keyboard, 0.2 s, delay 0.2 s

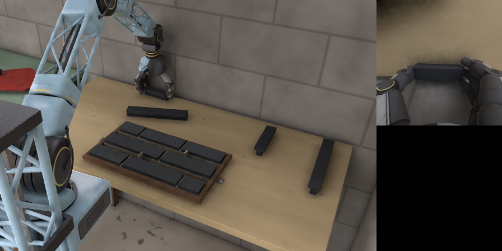R -124 799 1519, 5 99 14, -88 -2 48, 115, tips 0 -70 177, 30 59 179, 0 68 178, -30 64 178. Base. Camera 836, 1 54 84, 100 -2 0

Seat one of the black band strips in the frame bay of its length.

> a2 r5 s5 x14 thumb 0 -3 0 index 0 1 0 middle 0 1 0 ring 0 1 0
